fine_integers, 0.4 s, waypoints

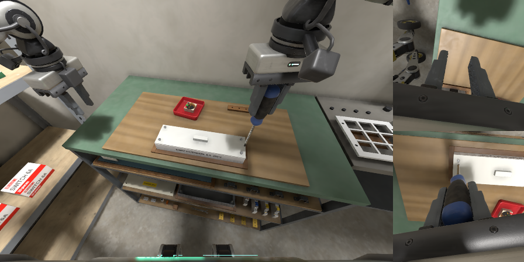R 351 -141 243, 0 0 -100, -10 99 0, 29. L 444 335 170, 0 0 -100, 98 -20 0, 32. Base. Head 0 50. Camera 117 0 449, 64 0 -77, 0 -100 0
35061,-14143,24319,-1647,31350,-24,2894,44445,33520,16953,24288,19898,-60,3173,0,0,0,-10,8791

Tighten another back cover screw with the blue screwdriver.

35085,-14241,24333,-15217,27444,-15,0,44436,33532,16933,24286,19897,-59,3173,-1,0,2,-5,8776
